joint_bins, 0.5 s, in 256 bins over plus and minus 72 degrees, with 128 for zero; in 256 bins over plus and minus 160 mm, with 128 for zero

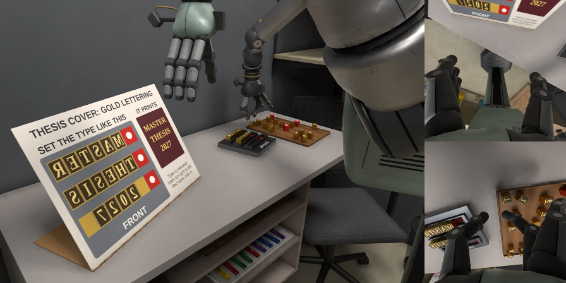R joints -37 134 -9 94 -37 29 -126, 462 -580 921, -3 -6 -100, -39 -92 6, 23, tips 0 -21 145, 23 98 133, 0 20 147, -23 103 129. L joints 145 20 -108 113 -71 48 -87, 408 51 1179, 0 0 -100, 0 -100 0, 126, tips 0 76 145, 23 -74 147, 0 -74 147, -23 -74 147. Torso joints 719. Base. Camera 147 613 1316, 35 -85 -39, -92 -38 1

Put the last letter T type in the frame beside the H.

121 129 122 119 140 132 98 48 128 128 128 128 129 127 128 128 128 128 128 128 128 128 128 128 128 128 128 255 128 128 128 128 128 128 128 128 128 128 128 128 128 128 128 128
